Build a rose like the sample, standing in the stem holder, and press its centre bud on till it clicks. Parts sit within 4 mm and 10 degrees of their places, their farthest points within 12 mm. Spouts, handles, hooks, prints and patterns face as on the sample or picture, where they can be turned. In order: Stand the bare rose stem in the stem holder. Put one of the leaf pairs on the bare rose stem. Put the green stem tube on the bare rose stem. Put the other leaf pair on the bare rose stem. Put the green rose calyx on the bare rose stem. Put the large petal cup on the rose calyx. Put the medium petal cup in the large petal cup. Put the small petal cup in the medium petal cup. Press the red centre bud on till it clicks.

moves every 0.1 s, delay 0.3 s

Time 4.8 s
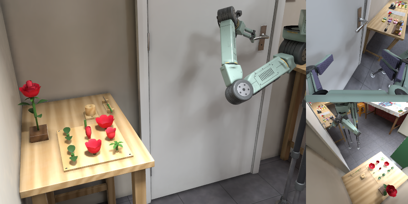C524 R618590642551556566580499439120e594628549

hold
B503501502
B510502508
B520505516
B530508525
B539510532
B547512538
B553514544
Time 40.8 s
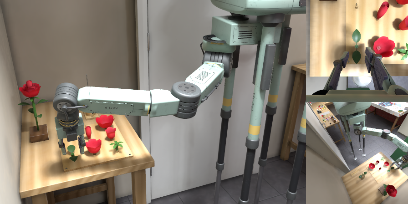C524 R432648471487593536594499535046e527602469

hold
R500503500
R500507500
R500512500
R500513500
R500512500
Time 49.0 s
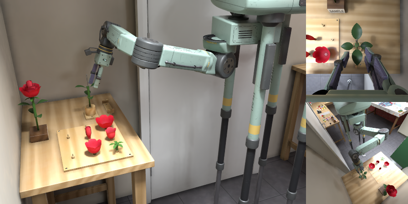C524 R436623572465593487465500594044e498570500

R521488467500502499500
R519501455500505496530
R516511449500508494500e534518459
R516515449500511492500
R516517449500513491500
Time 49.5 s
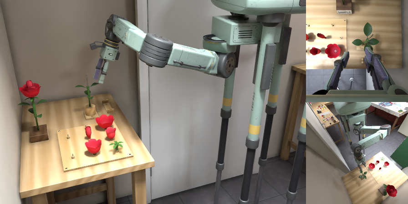C524 R446616560466593488468501595044e509568488

R515517449501514491500
R515517450501513491500
R515517450500513491500
R516517449500513491500
R516516449500513491500
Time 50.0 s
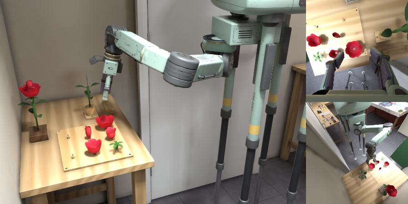C524 R454625533478597496491502600074e528579470

R516516450500513492500e528516488
R514516451500513492500
R514519454500512493500
R513520458499510494500
R510521467499506496500
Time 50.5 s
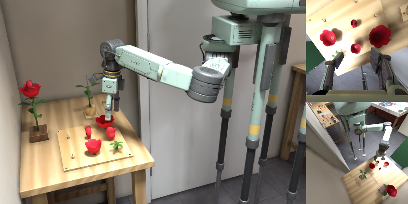C524 R462633506493600500515501599074e544588463

R507521474499503497500
R505518483
R503514489500501500500
R501507495
hold
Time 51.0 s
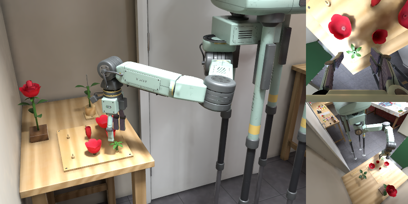C524 R468644490500600500525500597074e552593460

R500500500
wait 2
R500504500
R500508500
R500513499499500499500
R499514499
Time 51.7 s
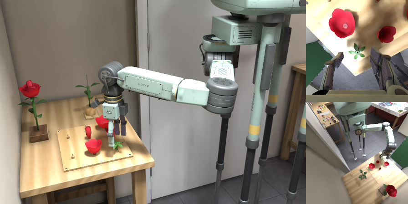C524 R468646489499600500526500597074e554594460

R499513500
R500510500
hold
R500502500
hold
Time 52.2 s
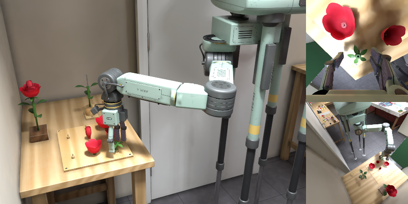C524 R468653488500600499526500597074e553597460

R500500500500500500478
hold
hold
hold
hold
hold
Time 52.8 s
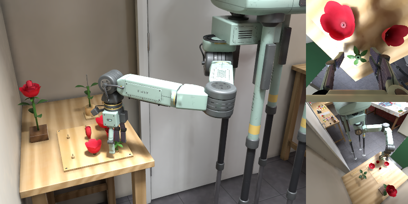C524 R468653488500600499526501597064e553597460

hold
hold
R500494500
R499485501
R496472505
R492463513e487484503
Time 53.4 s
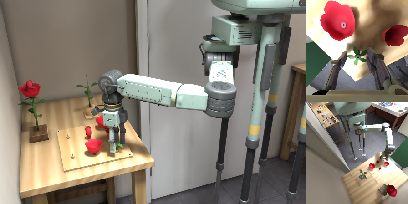C524 R468652488500600499526500597054e553597460

R485464524
R477466534
R474469538
R473469540e463467518
R474470539e466466520
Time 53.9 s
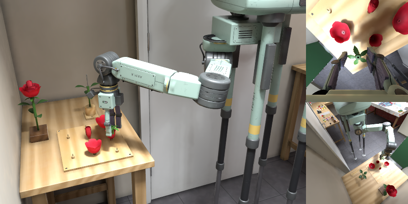C524 R462636497500600499526501597054e544588463

R474469540e465472523
R474470539
R473469539
R474470538
R474471539
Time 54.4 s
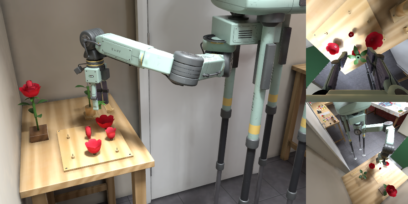C524 R447619518501600499526500597054e524574474

R473473540
R473476540
R475485537500500501500
R477493534
R483500524
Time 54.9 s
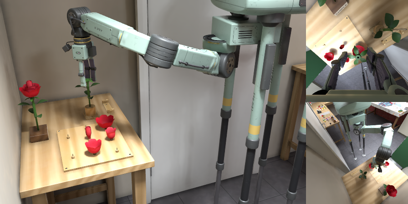C524 R433604539501600500526500597054e506565492

R489502516
R495501508
hold
hold
hold
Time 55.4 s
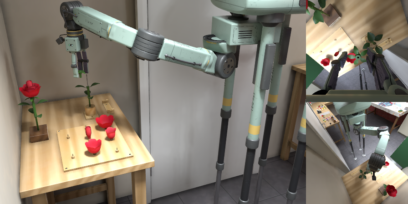C524 R425603551500600499526500597054e498564503

hold
R501501506
R502501514
R503501523
R504500528
R505500530
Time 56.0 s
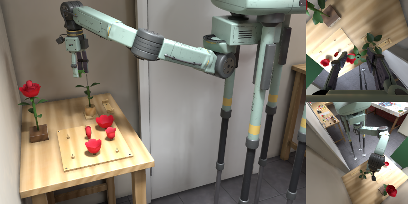C524 R426603553500600500526500597054e498564504

R505501528
R503503519
R501506509
R500508503501500500500
R500509501
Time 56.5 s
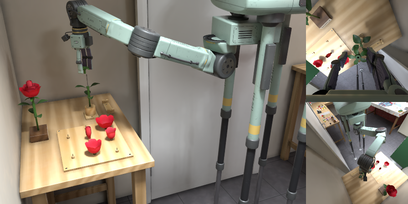C524 R428603567500600499526501597054e494564510

R500515500
R500522500
R500526499
R500526500
R500520500
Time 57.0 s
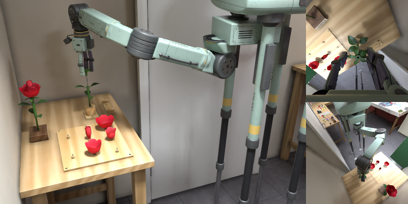C524 R428609568500600500526500597054e494567509

R500512500
R501506500
hold
hold
hold
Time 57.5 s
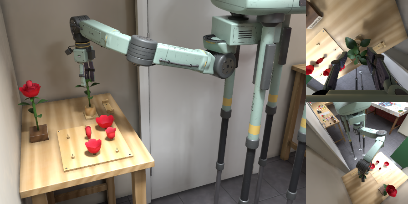C524 R428619568500600500526500597054e493571507

hold
R499500500500500500514
hold
R500500500
hold
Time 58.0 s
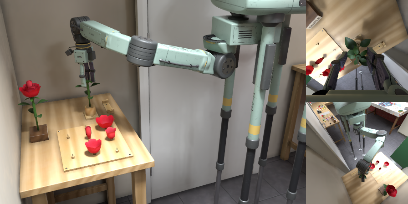C524 R428620568500600500526500597054e493571507

hold
hold
hold
hold
hold
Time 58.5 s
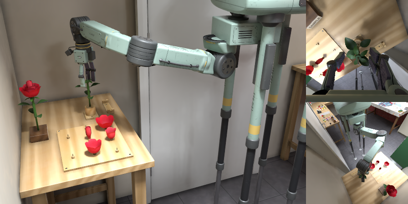C524 R428620568500600500526500597068e493571507

R500494500
R500486500
R500472500
R502463498
R508462489
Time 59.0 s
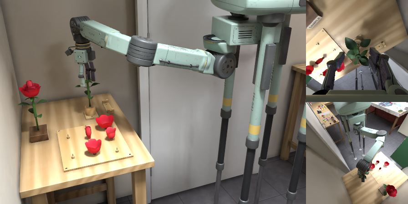C524 R428617568500600500526500597068e493570507

R517471477
R524485465500499501500
R528499459500499502522e529502458
R526514460500496505500e533510454
R523526464501493509500
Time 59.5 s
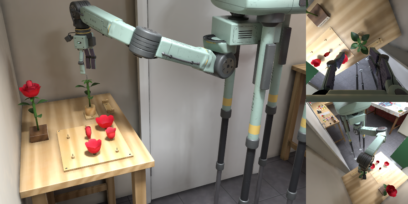C524 R434601560499600500526500597068e501562501

R518535473501491512500
R512538481502490513500
R509540485502489514500
R509539485502489514500
R509539486501490514500
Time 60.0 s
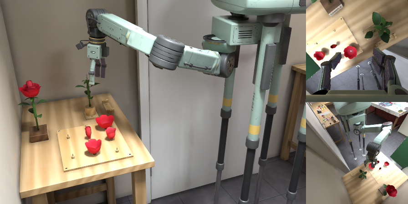C524 R445613544483599500515502599090e519569479

R509538487501492512500
R508535489501495508500
R507530490501497505500
R505522492
R504516494
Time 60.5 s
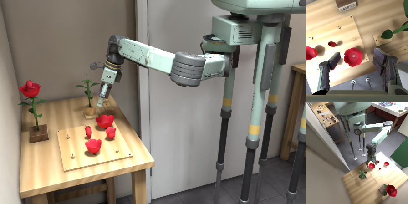C524 R449634536461592498497501600090e533579468

R502508497500500500500
hold
hold
hold
hold
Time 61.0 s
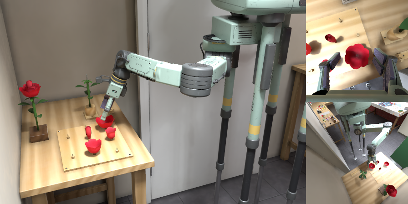C524 R451643533458591498495500600090e536583466

R500504500
R500509500500499500500
R500513500
R500514500
R500513500
R500510500
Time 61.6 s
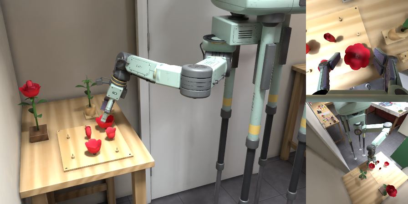C524 R451646533458591497495500600090e535585466

R500505500
R500502500501500500500
hold
R500500500500500500477
hold
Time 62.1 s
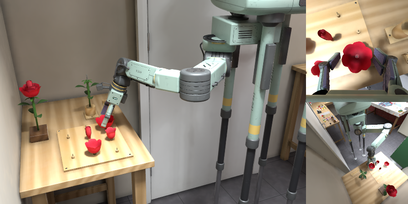C524 R451650534458591498495500600090e535587466

hold
hold
hold
hold
hold
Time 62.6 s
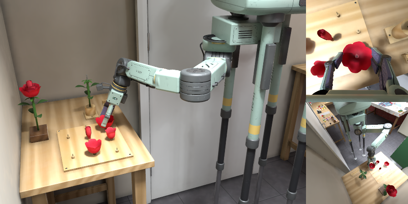C524 R451650534458591498495500600073e535587466

hold
hold
R500496500
R500489500
R499477501
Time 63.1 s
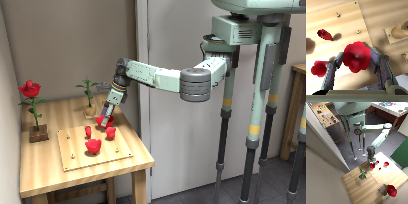C524 R451650534458591498495500600068e535587466

R498466503
R496459508
R494455512
R493454515
R492454517
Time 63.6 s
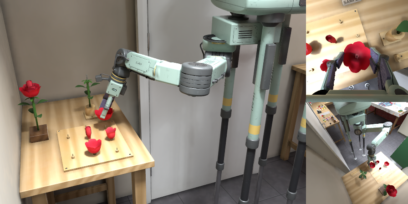C524 R450636535458591498495500600068e534580467

R492454517
R492455517
R491457519
R490461521
R488472526e476491520
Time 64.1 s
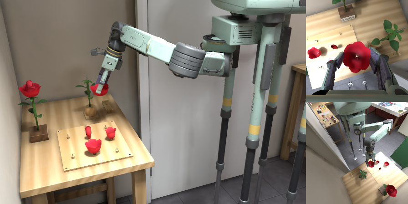C524 R446611544458591498495500600068e527567474

R487485528e469506520
R489497522e474510515
R493501514
R497501507
hold
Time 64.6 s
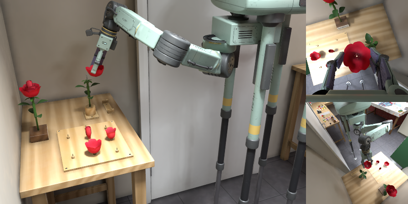C524 R441599556458591498495500600068e515564484

hold
hold
hold
R496500504
R490500509
R484501516
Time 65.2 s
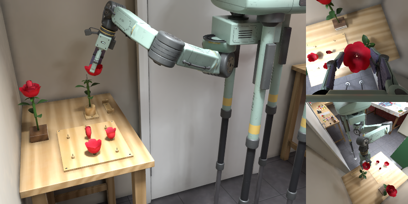C524 R440600558458591498495500600068e514564485

R480501520
R479500521
R481501519
R489504512
R496507505
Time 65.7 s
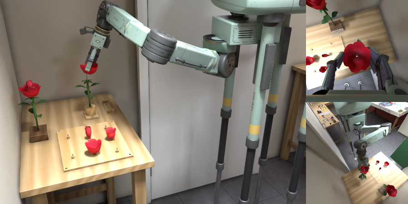C524 R431600566458591498495500600068e506563493

R499507500
R500506499
R500504499
R500502500500501500500
hold
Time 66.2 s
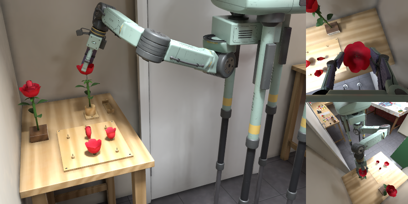C524 R428603569458591498495500600068e503564496

hold
hold
R500503500
R500506500
R500509500
R500510501
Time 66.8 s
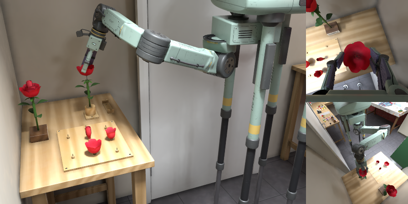C524 R428604569458591498495500600068e503565496

R500509501
R500507500
hold
hold
R500500500
